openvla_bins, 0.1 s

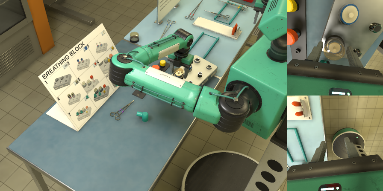R 604 -376 1643, 0 67 75, 92 29 -26, 49. L 171 -109 1545, 0 67 74, 86 37 -34, 62. Base. Camera 1158, 0 -67 -75

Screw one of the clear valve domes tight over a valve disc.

128 128 128 128 128 128 113 128 128 128 129 121 120 143 128 128 128
